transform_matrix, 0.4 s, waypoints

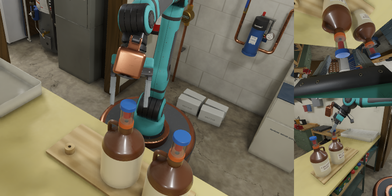R 643 -38 1118, 63 13 -77, -20 98 0, 78. Camera 1217 45 1591, -79 -5 -61, -17 98 14
matrix: -0.754 -0.196 0.627 0.643 -0.149 0.981 0.128 -0.038 -0.640 0.003 -0.769 1.118; gripper: 0.078

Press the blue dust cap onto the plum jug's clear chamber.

matrix: -0.757 -0.197 0.623 0.584 -0.155 0.980 0.122 -0.049 -0.635 -0.004 -0.773 1.123
